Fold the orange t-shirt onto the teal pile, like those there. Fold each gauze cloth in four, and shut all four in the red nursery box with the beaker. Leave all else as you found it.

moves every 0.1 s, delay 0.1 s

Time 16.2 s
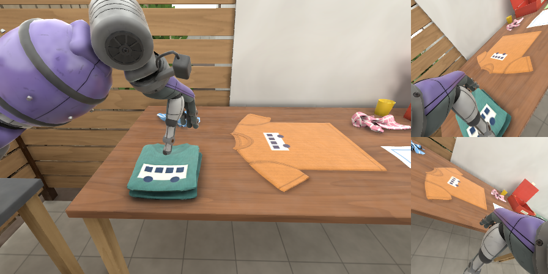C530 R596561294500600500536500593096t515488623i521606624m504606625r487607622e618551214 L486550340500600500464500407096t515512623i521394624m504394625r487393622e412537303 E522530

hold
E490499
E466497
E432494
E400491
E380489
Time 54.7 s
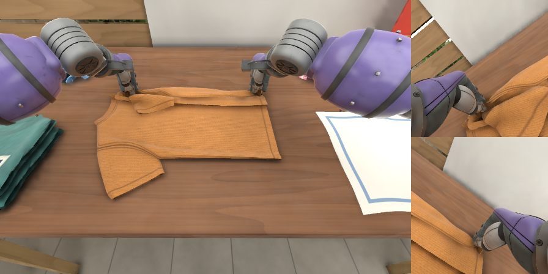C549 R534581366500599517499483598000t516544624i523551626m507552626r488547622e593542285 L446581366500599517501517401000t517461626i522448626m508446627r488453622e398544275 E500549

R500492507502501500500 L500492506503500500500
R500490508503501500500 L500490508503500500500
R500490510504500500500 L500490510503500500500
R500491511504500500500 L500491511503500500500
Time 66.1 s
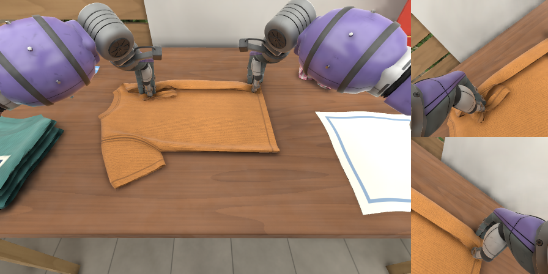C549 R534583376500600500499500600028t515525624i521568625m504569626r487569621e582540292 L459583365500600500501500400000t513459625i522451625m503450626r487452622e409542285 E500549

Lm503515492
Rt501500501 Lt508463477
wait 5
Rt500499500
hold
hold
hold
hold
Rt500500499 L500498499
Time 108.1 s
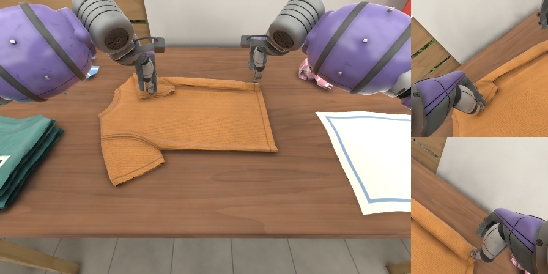C549 R534574377500598517499483598036t515522624i521572625m504573626r487573622e587539290 L462577360500600500501500400000t514458625i521449626m504450625r487449622e408541284 E500549

hold
Lm500501499
hold
Lt501496498
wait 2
L500500502501500500500
L499499505t501499499i500499500m500499500r500497500
L499499508502500500500t501508501i501491501m500491501r500491500e501496501
L498499510503500500500t501516501i501484501m500485501r500484500
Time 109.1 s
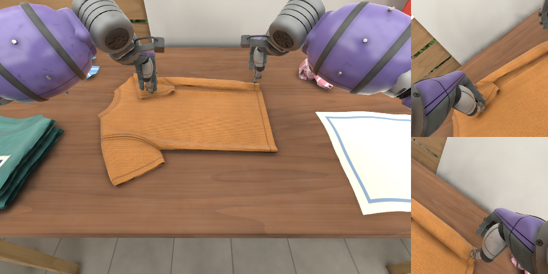C549 R534574377500598517499483598036t515522624i521572625m504573626r487573622e587539290 L462576361500600501501501400000t514458624i521448626m504449625r487448622e408541284 E500549

L498499511503500500500t500517500i500484500m500487500r501489500
L498500511m500490500r500490500
L498500511501500500500
L498500511t501501500m500497500
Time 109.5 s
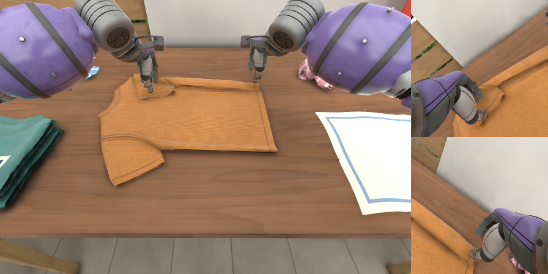C549 R534574377500598517499483598036t515522624i521572625m504573626r487573622e587539290 L461576366500600504501504400027t514475624i522432626m504434625r488433622e409540285 E500549

L497499511501500500500i499500500
L497500512
L497501512500500500500i500501500
L497501512499500500500
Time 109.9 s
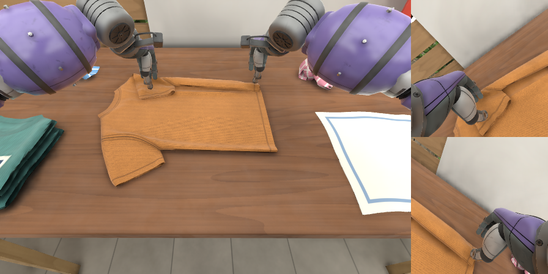C549 R534574377500598517499483598036t515522624i521572625m504573626r487573622e587539290 L460577371500600505501505400028t515475624i521431626m504432625r487431622e411540287 E500549

L497502513498500500500
L497504512497500500500
L498506509497500500500
L499507506
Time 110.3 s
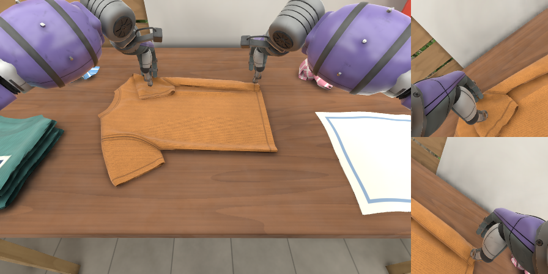C549 R534574377500598517499483598036t515522624i521572625m504573626r487573622e586539290 L458578376500600501501501400028t515475624i521432626m504432625r487431622e415540289 E500549

L500509503
L499511501
L500510501
L500507501
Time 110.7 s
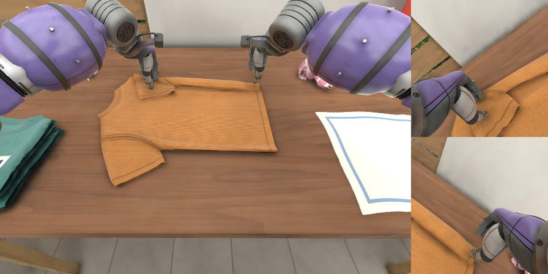C549 R534574377500598517499483598036t515522624i521572625m504573626r487573622e587539290 L458582377500600500501500400028t515475624i521432626m504432625r487431622e417541290 E500549

L500504500
hold
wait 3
Lt500496501i500506500m500505500r500506500
Lt500496500
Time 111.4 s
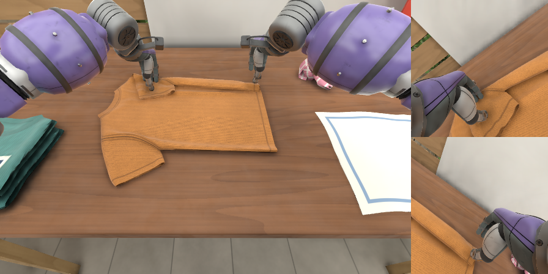C549 R534574377500598517499483598036t515522624i521572625m504573626r487573622e587539290 L458583377500600500501500400028t515475624i521432626m504432625r487431622e417542289 E500549

Lt500495500i500506500m500505500r500506500
Lt500494500i500507500m500505500r500506500
Li500507500m500505500r500506500
Lt500495500i500507500m500505500r500506500
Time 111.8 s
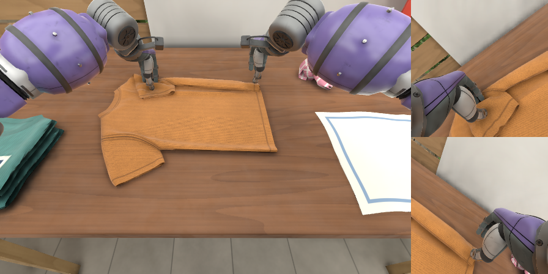C549 R534574377500598517499483598036t515522624i521572625m504573626r487573622e587539290 L458583377500600500501500400019t515471624i521438626m504437625r487437622e417542289 E500549

Lt500494500i500508500m500505500r500506500
Lt500494500i500508499m500505500r500506500
Lt500493499i500508498m500505499r500506499
Lt500492499i499507498m500506500r500506499
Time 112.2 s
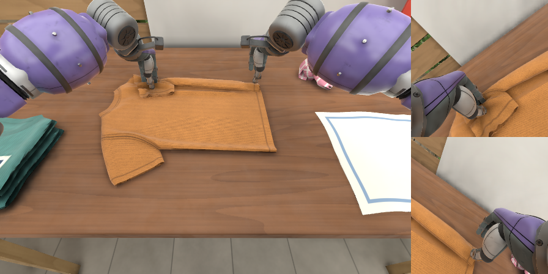C549 R534574377500598517499483598036t515522624i521572625m504573626r487573622e587539290 L458583377500600500501500400006t515466625i522446627m504444626r487446622e417542289 E500549

Lt500495499m500505500r500506500
Lt500496499m500505500
Lt500494498i500503499m500502499
Lt500488497i499505498m500502498
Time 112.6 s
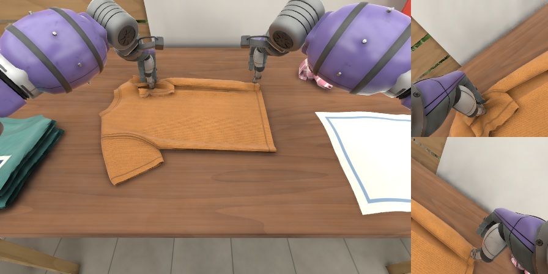C549 R534574377500598517499483598036t515522624i521572625m504573626r487573622e587539290 L458583377500600500501500400002t515466626i521449626m504448626r487452622e417542289 E500549

Lt501483495i499508497m500503498
Lt501480494i499509497m500504498
hold
hold
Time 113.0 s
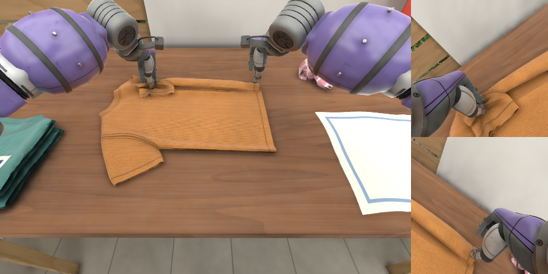C549 R534574377500598517499483598036t515522624i521572625m504573626r487573622e586539290 L458583377500600500501500400001t515465626i521450625m504449625r487453622e417542289 E500549

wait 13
L500499500
L500497500
L500494499
L500491498
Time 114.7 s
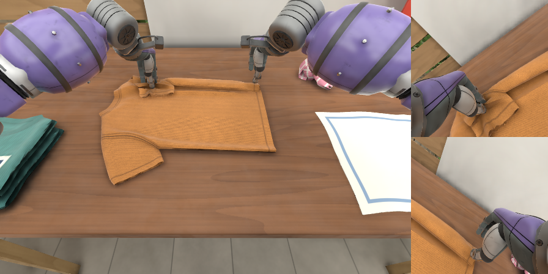C549 R534574377500598517499483598036t515522624i521572625m504573626r487573622e587539290 L458582377500600500501500400000t515464626i522449626m504448626r487453622e417541289 E500549

L500490496
L500490495m501505498
L500491494i498511496
L500492493
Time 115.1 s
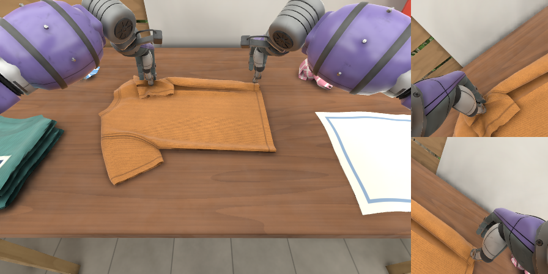C549 R534574377500598517499483598036t515522624i521572625m504573626r487573622e587539290 L458579375500600500501500400000t515464626i522449626m504448626r487453622e416540289 E500549

L500494494e494493498
L500496496e496495499
hold
L500500499
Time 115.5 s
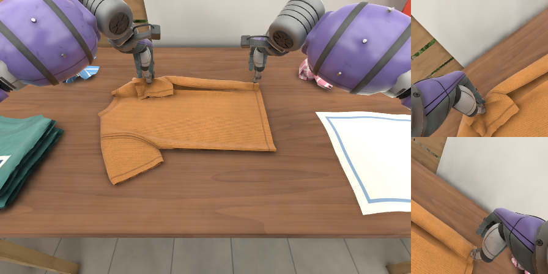C549 R534574377500598517499483598036t515522624i521572625m504573626r487573622e587539290 L458576373500600500501500400000t515464626i520449626m504449626r487453622e414538288 E500549

hold
hold
R498499494499497499500
R494498486497493499500
R489496477496489499500
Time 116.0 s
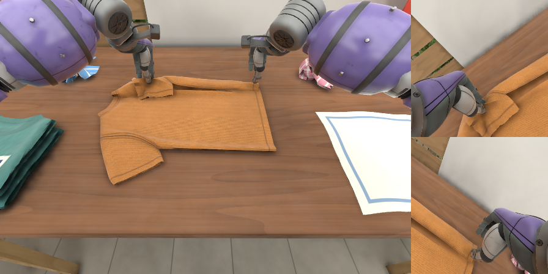C549 R534574376500599517496483599036t515522624i521572625m504573626r487573622e587539289 L458576373500600500501500400000t515464626i520449626m504449626r487453622e414538288 E500549

R484496470495485499500
R481496468494484499500
R479497468494484499500
R478497469494484499500
